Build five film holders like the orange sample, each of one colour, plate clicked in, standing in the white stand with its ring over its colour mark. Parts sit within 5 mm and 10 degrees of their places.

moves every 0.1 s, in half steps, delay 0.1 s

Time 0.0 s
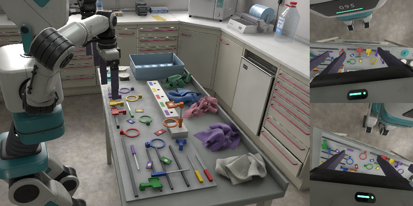C529 R458619483500600500457500590128e437555411 L433608536500600500457500590128e387555595

hold
R500496500 L500496500
R500482500e500482500 L500482500e500482500
R500466500e500464500 L500466500e500464500
R500454500e500456500 L500454500e500456500
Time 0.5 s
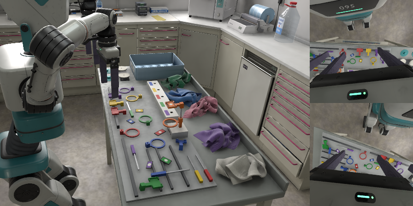C529 R458616483500600501457499590128e436553411 L433605536500600500457500590128e387553595

R500448500e499456502 L500448500e499456497
R500450500e499456502 L500450500e499456497
R500458500e500458500 L500458500e500458500
R500462500e500460500 L500460500e500460500
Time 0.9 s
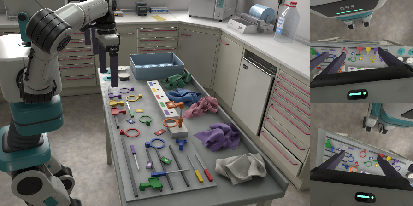C529 R458604483500600501457500590128e436541411 L433593536500600500457500590128e387541594

R500462500e500460500 L500462500e500462500
R500468500e501462498 L500468500e501462503
R500480500e504470498 L500482500e502470504
L500494500
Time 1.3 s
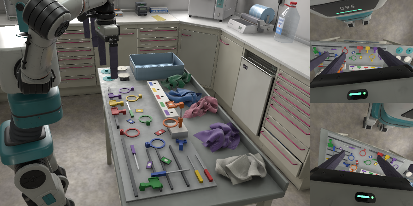C529 R458598483500600500457500590128e437533411 L433587536500600500457500590128e387533595

hold
R500500500
hold
hold
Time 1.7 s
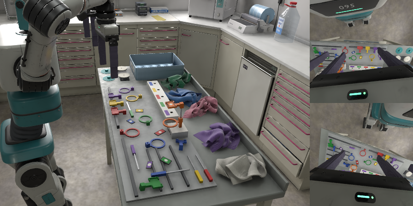C529 R458598483500600500457500590128e437533411 L433587536500600500457500590128e387533595

B504500503
B517500511
B533501522
B544501530
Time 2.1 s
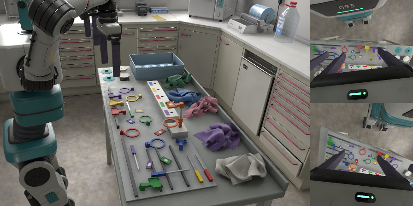C529 R462597486500600501455499589128e440533413 L435586539501600500455500589128e388533596

B547501531
B540501527
R497498498 B526501518
hold
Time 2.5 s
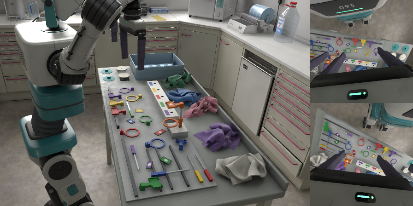C529 R480598504499600500448500585128e464533428 L449587555500600500447500585128e396533607

hold
hold
hold
hold
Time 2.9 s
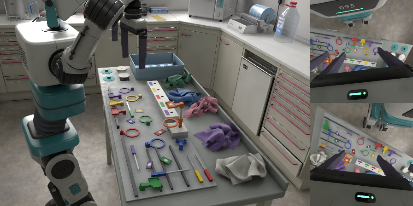C529 R480598504500600501447500585128e467533431 L448586555500600500447500585128e397533608

hold
hold
R514506492 L507518497499496502460
R534516483500502500500 L517540494497488505460
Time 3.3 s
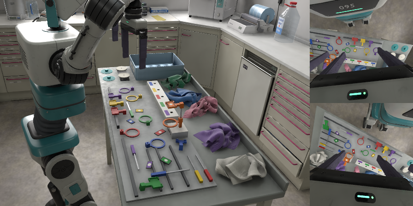C529 R480598505500600501447500585128e467533431 L449587555500600500447500585128e397533608

R552536468500510500500 L525566489488468516460
R567554458500524500500 L528582484478448524500e538536514
R588562462500546500500 L530590481470436527460e532546528
R606558470498566499500 L529590478464430525460e521554543
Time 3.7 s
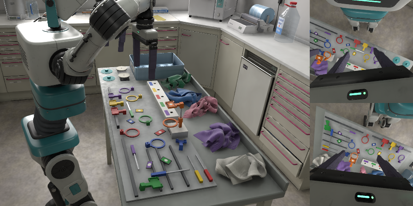C529 R493607498499600501459499591128e471539426 L454602552489598487425500566088e404539609

R606558479498568499500 L531588479460428520460e504560556
R593560485499558497500 L533586480459428515460e490564564
R559548491499534497500 L533584480458430508472e475566569
R526530495499512497500 L536582482459432503500e467566567
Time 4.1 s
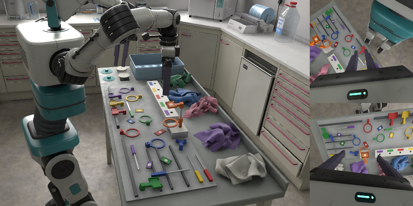C529 R514620493499600500503500600128e476542428 L461622548492587452401500517018e406551620

R507514500 L537586485462438498500e469566556
L538594488468446495500e483566541
L535606488480468495500e511566521
R500500500 L531612491493488496500
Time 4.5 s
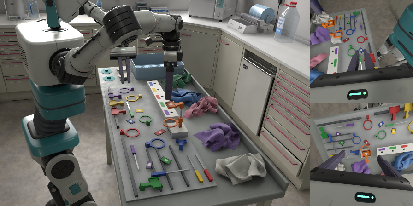C529 R516623493500600500505500600128e478543429 L469642544517572433403499474019e401566632

L525610494
L518596497
L510568499
L503540499
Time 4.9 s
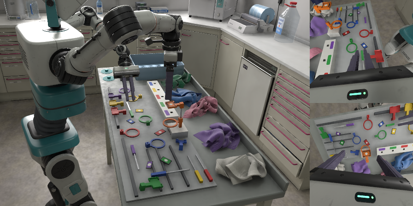C529 R516623493500600500505500600128e478543429 L474664543519571432404499472019e409580631

L502518501
L500506500
L500502500
L500500500
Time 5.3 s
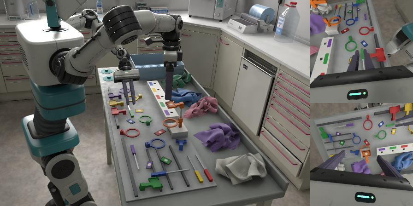C529 R516623493500600500505500600128e478543429 L474668543520571432404500472019e410584631

hold
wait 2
L500516500
L500532500
L498540499
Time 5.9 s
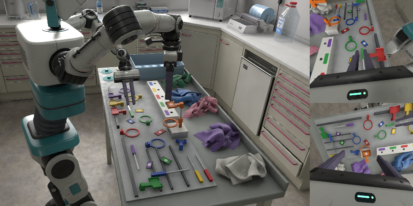C529 R516623493500600500505500600128e478543429 L474669543520571432404500472019e411585631

L500538500
L500530500
L500520500
L500510500
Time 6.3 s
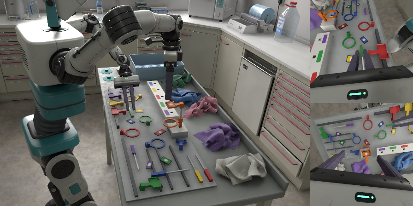C529 R516623493500600500505500600128e478543429 L474677543520571432404500472019e412591630

L499506502
hold
hold
L500500500500500500481
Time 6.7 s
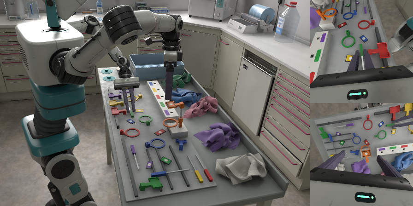C529 R516623493500600500505500600128e478543429 L474679543520571432404500472019e412592630

hold
hold
hold
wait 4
L500490500
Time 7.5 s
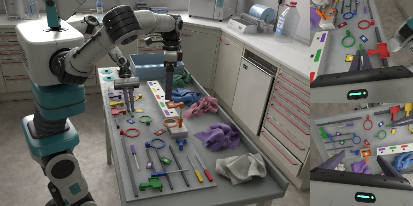C529 R516623493500600500505500600128e478543429 L474679543520571432404500472011e412592630

L498476499
L494452499508508502500e509440489
L490434497519520504500e520414475
L487434495535536504500
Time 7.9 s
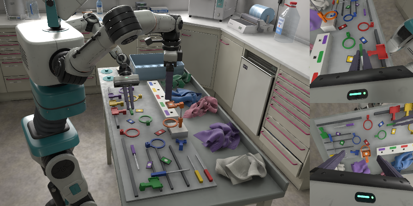C529 R516623493500600500505500600128e478543429 L474673543518572433403500474011e412586630

L486444496548550505500
L503452502556554500500
L526458506557556494500
L547468514558560488500
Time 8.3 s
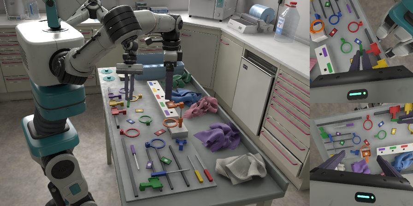C529 R516623493500600500505500600128e478543429 L472660543498591458400501507011e422566614

L564480522558562481500e543460381
L575488526556562473500e527464393
L580492529554564464500e516478419
L585496530549564457500e511500462
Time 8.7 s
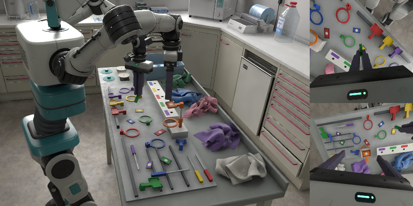C529 R516623493500600500505500600128e478543429 L485655547501600501414500552011e432556590

L589500527542564453500e508514495
L592504522536564447500e502506501
L589506515530562446500e498496499
L577516511520552454500e506520517
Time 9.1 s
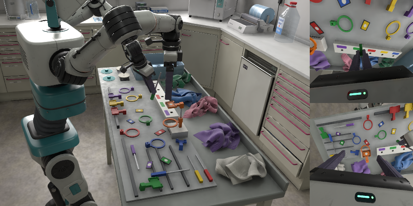C529 R516623493500600500505500600128e478543429 L504655553541588525448500586011e433557584

L565526508511538467500e513550540
L540528507504522481500e511552539
L516522505500508493500e507536523
L502512501e503524518
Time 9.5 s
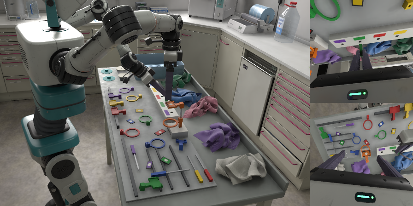C529 R516623493500600500505500600128e478543429 L519658555568571518475499597011e435564589

L498506499e502516513
Le500512512
L499502502
hold
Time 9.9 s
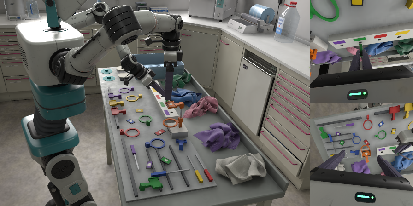C529 R516623493500600500505500600128e478543429 L519660555569570517476500597011e436568592

hold
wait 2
L500502500
L499506497e501512505
L499510497e503520511
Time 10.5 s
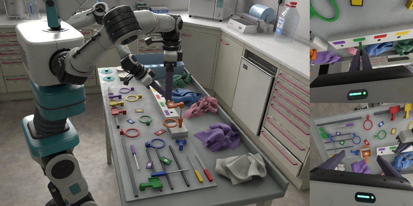C529 R516623493500600500505500600128e478543429 L519661556569571517476500597011e436569593

L501510498498500499500e502522513
L500510500e501518510
L500510500
L500510500
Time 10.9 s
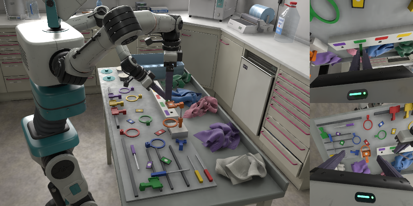C529 R516623493500600500505500600128e478543429 L519663555569571517476501597011e436573595

L500512500
L500512500
L500510500
L500510500
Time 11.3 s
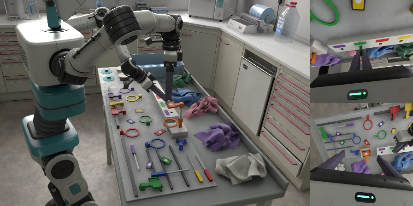C529 R516623493500600500505500600128e478543429 L519665555569571517476501597011e437575595

L500510500
L500510500
L500510500
L500512500
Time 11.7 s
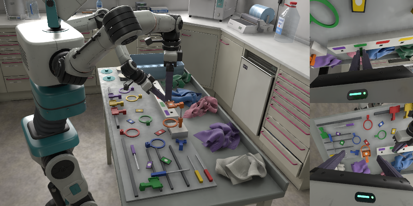C529 R516623493500600500505500600128e478543429 L519668555569571517476501597011e437576594

L500510500
L500508500500500500510
hold
hold
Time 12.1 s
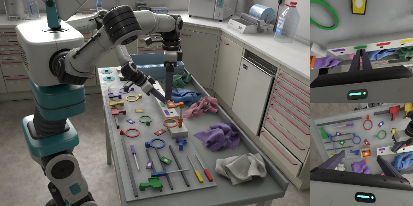C529 R516623493500600500505500600128e478543429 L519669555569570517476501597011e438578594

hold
hold
hold
L492492498
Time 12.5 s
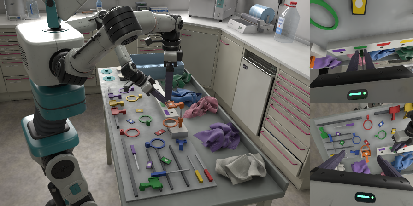C529 R516623493500600500505500600128e478543429 L519670555569571517476501597021e438578594

L484482495
L469468493501496503500
L455458490498488508500
L451462485489466526500e500492496
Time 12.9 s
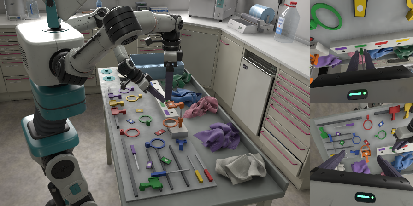C529 R516623493500600500505500600128e478543429 L514665554567572518474500596021e437575595

L452474479482444543500e513512475
L453484465472432551500e519520456
L454488452466430550508
L459494443458430543500
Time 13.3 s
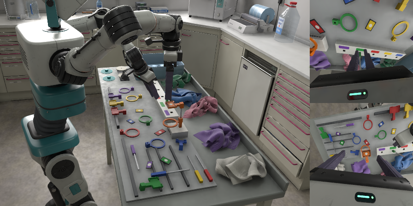C529 R516623493500600500505500600128e478543429 L504659548533591525436501577021e438574590

L467498438452430537500
L473502435449430530500
L480504432446430524500
L489510433443430513500
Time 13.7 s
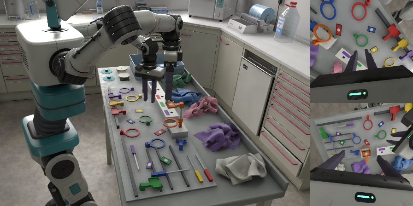C529 R516623493500600500505500600128e478543429 L497658534500600498406501533029e441583585

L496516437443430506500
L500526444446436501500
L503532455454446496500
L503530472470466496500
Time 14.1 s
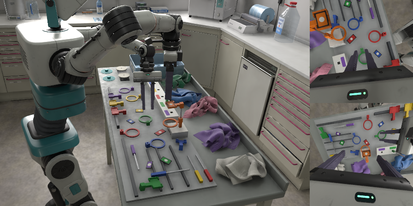C529 R516623493500600500505500600128e478543429 L496663521507591459401500483029e437594598

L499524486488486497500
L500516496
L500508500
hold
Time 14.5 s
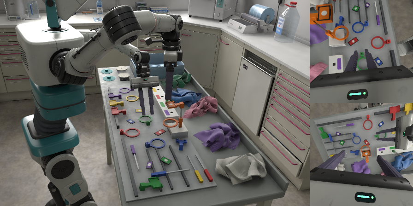C529 R516623493500600500505500600128e478543429 L496667518514587452404500472029e434600604

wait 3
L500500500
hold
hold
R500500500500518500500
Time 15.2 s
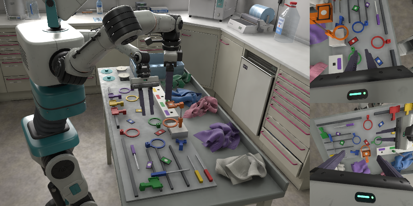C529 R516623493500600500505500600128e478543429 L496668518514587452404500473029e434600604

R500502500500536500500 L503498499
R500500500500560500500 L516494493500498500500
R500500500500574500500e496494502 L534490485500496500500
R500500500500562500500 L552492480500494500500
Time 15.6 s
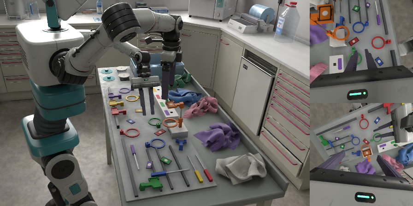C529 R516623493500600500538500592128e477541430 L499667517514587452404500472029e436600600

R500502500502540501500 L558498476500492500500
R500500500500522500500 L540506484
R500500500500508500500 L517512494
hold
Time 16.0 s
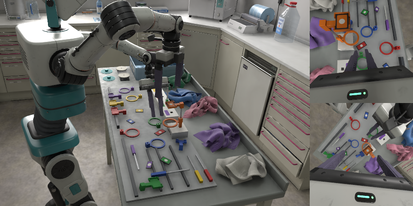C529 R516623493500600500561500579128e476540431 L508667514516587453405500468029e439601592

L502504501500498500500
L500502500
hold
hold
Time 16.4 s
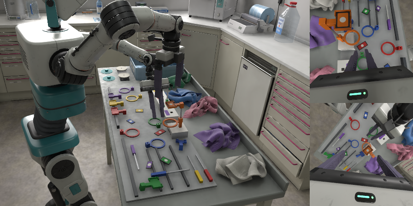C529 R516623493500600500561500579128e476540431 L508668513516587453405500468029e439601592

hold
L500516500
L500530500500498500500
L500540500
L500540500
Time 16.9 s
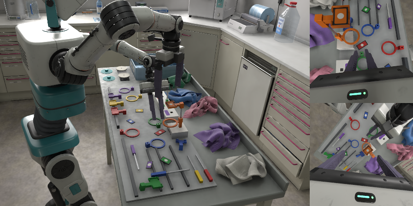C529 R516623493500600500561500579128e476540431 L508671514516587453406500467029e439603592

L500530500
L502518501
L500510500
hold
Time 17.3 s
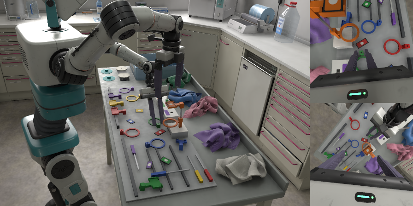C529 R516623493500600500561500579128e476540431 L509678514516587453406500467029e439607591

hold
L500500500500500500471
hold
hold
hold
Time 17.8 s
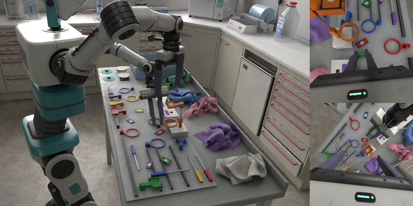C529 R516623493500600500561500579128e476540431 L509678514516587453406500467025e439607590

hold
hold
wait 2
L500490500
L498474499500498500500
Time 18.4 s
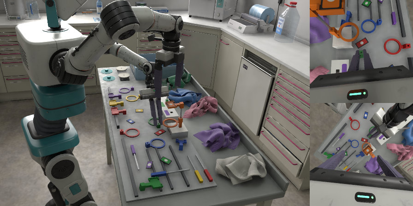C529 R516623493500600500561500579128e476540431 L508678514516587453406500467015e439607590

L492446505500490500500
L484420511500476500500
L474410524500456500500
L468414534500438500500
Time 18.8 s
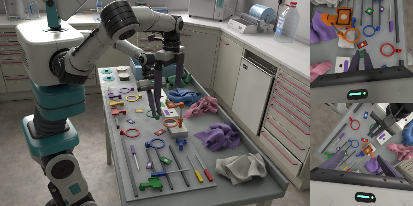C529 R516623493500600500561500579128e476540431 L506665515523587456411501454015e438599596

L469414549499428502500
L476412565499420502500
L498416582499416502500
L522424592499414502500e478422498
